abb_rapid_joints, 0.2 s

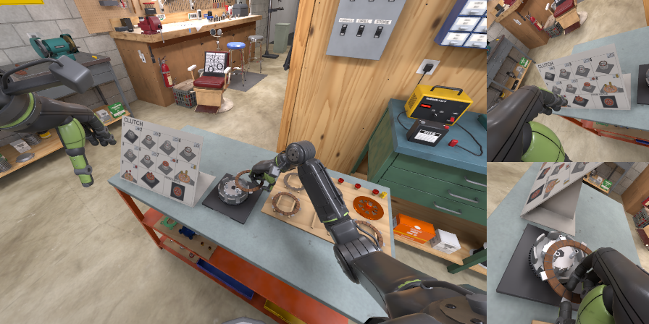R joints 30 20 -11 96 46 -89 -13, 516 -175 130, -11 10 -99, 81 59 -3, 8, tips 17 29 107, 18 59 109, 6 45 63, -10 43 56, -22 42 51. L joints 103 53 -66 122 81 -101 65, 424 193 426, 0 0 -100, -100 0 0, 96, tips 15 12 123, 21 -106 124, 4 -106 125, -13 -107 122, -28 -104 102. Torso joints 462. Base. Camera 105 -18 657, 72 -17 -67, -22 -97 0
T_ROB_R: MoveAbsJ [29.9,20.4,-11.4,96.1,45.7,-89.3,-13.2], vmax, fine, tool0;
T_ROB_R: g_MoveTo 8.3;
T_ROB_R: Set_thumb [16.7,28.9,106.7];
T_ROB_R: Set_index [18.0,59.0,109.0];
T_ROB_R: Set_middle [6.4,45.4,62.5];
T_ROB_R: Set_ring [-10.3,42.9,55.9];
T_ROB_R: Set_little [-22.0,42.0,50.8];
T_ROB_L: MoveAbsJ [103.2,52.8,-65.7,121.8,80.5,-101.4,65.1], vmax, fine, tool0;
T_ROB_L: g_MoveTo 96.0;
T_ROB_L: Set_thumb [15.0,12.0,123.1];
T_ROB_L: Set_index [21.1,-105.6,124.2];
T_ROB_L: Set_middle [4.0,-106.2,125.3];
T_ROB_L: Set_ring [-12.6,-106.9,121.5];
T_ROB_L: Set_little [-28.2,-104.4,102.2];
Set_torso [461.6];
Set_base [0.0,0.0,0.0];

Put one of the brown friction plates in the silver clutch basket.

T_ROB_R: MoveAbsJ [37.8,16.2,-16.3,83.9,48.3,-87.5,-21.7], vmax, fine, tool0;
T_ROB_R: g_MoveTo 0.0;
T_ROB_R: Set_thumb [16.0,31.8,104.0];
T_ROB_R: Set_index [19.4,50.7,104.3];
T_ROB_R: Set_middle [6.4,44.6,63.0];
T_ROB_R: Set_ring [-10.6,42.5,55.7];
T_ROB_R: Set_little [-21.4,41.2,51.5];
T_ROB_L: MoveAbsJ [103.2,52.8,-65.7,121.8,80.6,-101.4,65.2], vmax, fine, tool0;
Set_base [0.0,-0.1,0.0];
